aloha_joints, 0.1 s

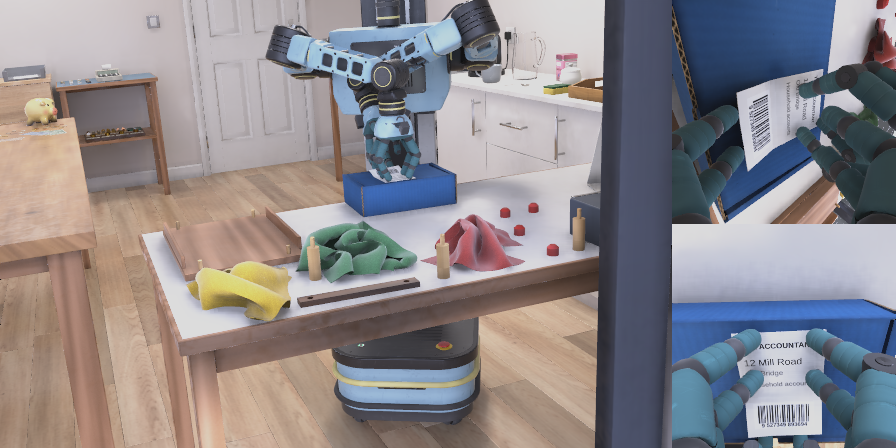R joints 103 1 -110 72 -71 75 -48, 483 50 86, 1 1 -100, 43 -91 0, 33, tips 18 -25 132, 19 24 132, -19 26 131, -19 -25 131. L joints 109 5 -111 117 -110 94 137, 417 22 107, 60 28 -75, 68 32 66, 61, tips 19 35 131, 19 -42 130, -19 -41 130, -19 36 131. Torso joints 590. Base. Camera 2238 264 491, -94 -19 -28, -18 98 -7
[1.904, 0.093, -1.942, 2.038, -1.928, 1.636, 2.388, 0.55, 0.019, 0.035, 0.131, 0.019, -0.042, 0.130, -0.019, -0.041, 0.130, -0.019, 0.036, 0.131, 1.801, 0.015, -1.916, 1.263, -1.245, 1.315, -0.841, 0.29, 0.018, -0.025, 0.132, 0.019, 0.024, 0.132, -0.019, 0.026, 0.131, -0.019, -0.025, 0.131, 0.590, 0.000, 0.000, 0.000]

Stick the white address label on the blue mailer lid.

[1.911, 0.099, -1.947, 2.035, -1.934, 1.636, 2.377, 0.60, 0.019, 0.036, 0.131, 0.019, -0.048, 0.131, -0.019, -0.039, 0.131, -0.019, 0.036, 0.131, 1.788, 0.003, -1.924, 1.239, -1.244, 1.322, -0.850, 0.36, 0.019, -0.027, 0.132, 0.019, 0.029, 0.132, -0.019, 0.025, 0.131, -0.019, -0.026, 0.131, 0.589, 0.000, 0.000, 0.000]
